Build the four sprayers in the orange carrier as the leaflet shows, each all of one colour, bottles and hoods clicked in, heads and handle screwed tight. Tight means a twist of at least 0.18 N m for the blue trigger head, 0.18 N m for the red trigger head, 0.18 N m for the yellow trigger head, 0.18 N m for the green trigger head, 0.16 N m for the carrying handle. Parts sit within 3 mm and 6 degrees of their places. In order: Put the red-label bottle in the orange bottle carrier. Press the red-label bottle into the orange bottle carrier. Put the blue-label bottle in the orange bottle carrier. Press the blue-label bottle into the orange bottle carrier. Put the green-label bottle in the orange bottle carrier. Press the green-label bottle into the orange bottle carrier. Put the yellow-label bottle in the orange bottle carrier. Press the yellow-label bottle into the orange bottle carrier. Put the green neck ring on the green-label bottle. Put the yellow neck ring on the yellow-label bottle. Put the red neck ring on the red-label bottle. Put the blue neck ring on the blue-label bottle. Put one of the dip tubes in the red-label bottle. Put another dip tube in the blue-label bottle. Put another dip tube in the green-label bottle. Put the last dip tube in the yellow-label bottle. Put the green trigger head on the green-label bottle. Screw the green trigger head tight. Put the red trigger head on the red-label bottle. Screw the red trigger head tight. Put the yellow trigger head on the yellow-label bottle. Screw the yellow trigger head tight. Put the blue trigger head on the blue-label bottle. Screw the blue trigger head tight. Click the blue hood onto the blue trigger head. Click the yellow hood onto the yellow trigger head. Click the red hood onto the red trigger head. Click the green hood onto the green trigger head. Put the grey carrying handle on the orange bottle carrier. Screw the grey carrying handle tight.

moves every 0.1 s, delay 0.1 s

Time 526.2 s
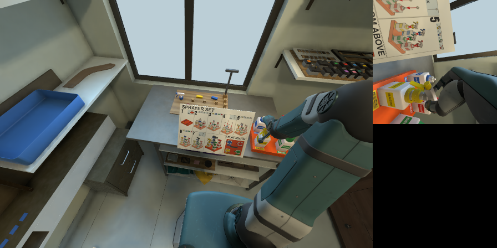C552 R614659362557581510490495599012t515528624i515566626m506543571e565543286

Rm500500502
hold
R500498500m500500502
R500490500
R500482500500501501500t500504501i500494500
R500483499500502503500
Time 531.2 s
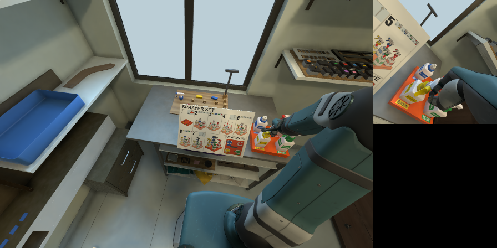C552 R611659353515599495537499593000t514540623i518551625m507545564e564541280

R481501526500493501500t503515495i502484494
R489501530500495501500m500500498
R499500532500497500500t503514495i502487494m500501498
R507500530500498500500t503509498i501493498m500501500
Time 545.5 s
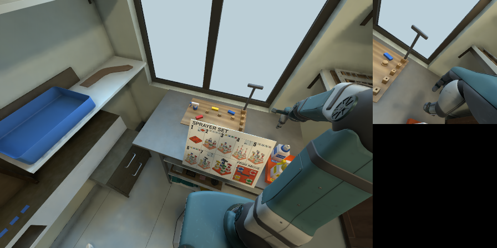C552 R619646361500600500559500581020t515523624i515571625m506544574e564540278

R482505515501497501500
R471509524502496502500
R462511532503495503500
R457512536503494503500
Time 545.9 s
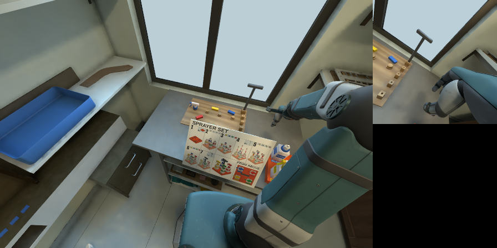C552 R612648367498600502556500583020t515523624i515571625m506544574e563541281

R455512537503494503500
R454511537503495504500
R453509538503495504500
R453507539504495504500
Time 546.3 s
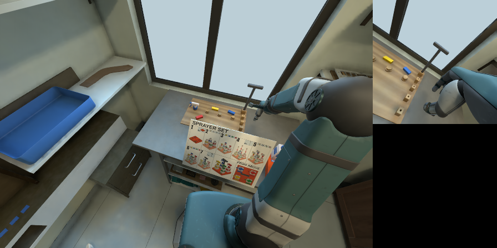C552 R594653381493600505549499587020t515523624i515571625m506544574e561544290

R454507538503495504500t500503500i500498500
R457505535503496504500
R461503531502497504500i500499500
R470501523502498503500t500503500i500497500
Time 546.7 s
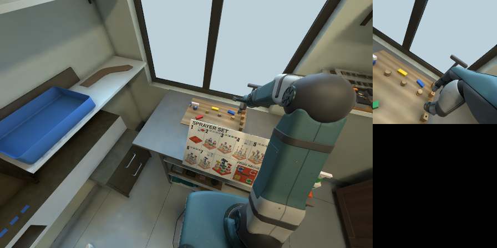C552 R576656397487599508543498590017t515525624i515570625m506544574e557549299

R479500516502498502500t500501500i500499500
R482500514502499502500t500504499i500497499
R478501518501499502500t500499500i499499500
R469505525501498503500t500504499i500497499
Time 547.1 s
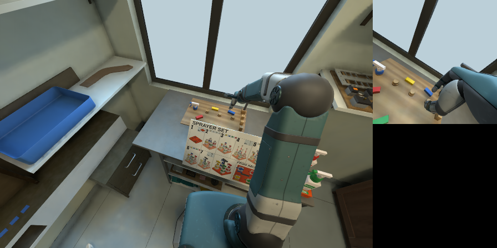C552 R566656405483598510540498592014t515527624i516568625m506544574e554552304

R461508532502497504500t501508498i501492498m500500497
R458512535502498504500t501513497i502488497
R457515536502498505500t499495501i499503501m500500501
R457519535502498505500t499491502m500500502
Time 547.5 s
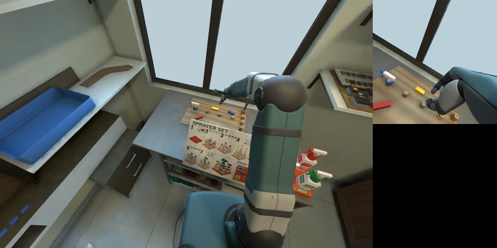C552 R551659418478597510537498593002t516535622i517560623m506544572e550559312

R458523534502498505500
R459525534502499504500m500500501
R460527533502499505500
R462529532501499504500
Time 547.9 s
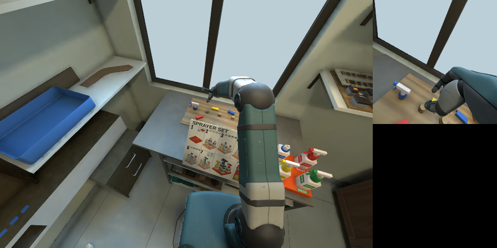C552 R533668432472595511535499594014t515527624i515567625m506544574e543572323

R463529531501499504500
R471527524502500504500
R481523516
R491514508
